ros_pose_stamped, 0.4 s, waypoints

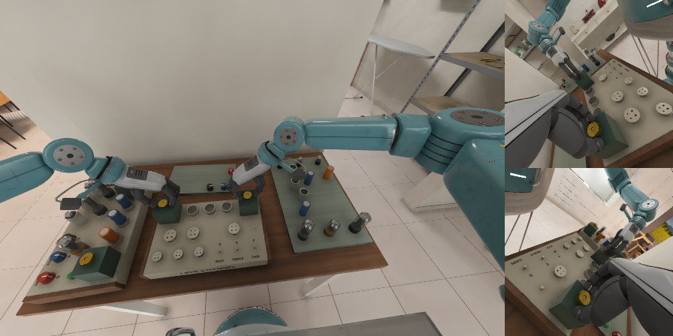R 438 -27 128, 0 -1 -100, -5 100 -1, 33, tips 15 22 124, 21 71 125, 4 71 126. L 437 219 127, 0 1 -100, -15 99 0, 32, tips 15 -23 124, 21 -71 126, 4 -71 125. Base. Head -6 47. Camera 145 -9 551, 68 -7 -73, -11 -99 0
right_pose: {position: {x: 0.4383, y: -0.0270, z: 0.1283}, orientation: {x: -0.025, y: 1.000, z: -0.004, w: 0.001}}
right_gripper: {position: 0.0334}
right_thumb: {thumb_x: 0.0155, thumb_y: 0.0225, thumb_z: 0.1243}
right_index: {index_x: 0.0210, index_y: 0.0708, index_z: 0.1253}
right_middle: {middle_x: 0.0038, middle_y: 0.0710, middle_z: 0.1257}
left_pose: {position: {x: 0.4373, y: 0.2190, z: 0.1271}, orientation: {x: -0.078, y: 0.997, z: 0.002, w: 0.003}}
left_gripper: {position: 0.0325}
left_thumb: {thumb_x: 0.0149, thumb_y: -0.0232, thumb_z: 0.1240}
left_index: {index_x: 0.0211, index_y: -0.0708, index_z: 0.1257}
left_middle: {middle_x: 0.0044, middle_y: -0.0706, middle_z: 0.1252}
base: {forward: 0.0000, left: 0.0000, turn_left: 0.000}
head: {pan: -0.108, tilt: 0.812}

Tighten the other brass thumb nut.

right_pose: {position: {x: 0.4380, y: -0.0267, z: 0.1281}, orientation: {x: -0.406, y: 0.914, z: -0.002, w: 0.001}}
right_gripper: {position: 0.0231}
right_thumb: {thumb_x: 0.0155, thumb_y: 0.0275, thumb_z: 0.1243}
right_index: {index_x: 0.0209, index_y: 0.0656, index_z: 0.1253}
right_middle: {middle_x: 0.0038, middle_y: 0.0650, middle_z: 0.1247}
left_pose: {position: {x: 0.4366, y: 0.2182, z: 0.1274}, orientation: {x: -0.379, y: 0.926, z: -0.001, w: 0.000}}
left_gripper: {position: 0.0233}
left_thumb: {thumb_x: 0.0149, thumb_y: -0.0272, thumb_z: 0.1240}
left_index: {index_x: 0.0211, index_y: -0.0648, index_z: 0.1257}
left_middle: {middle_x: 0.0044, middle_y: -0.0657, middle_z: 0.1252}
base: {forward: -0.0002, left: -0.0005, turn_left: 0.000}
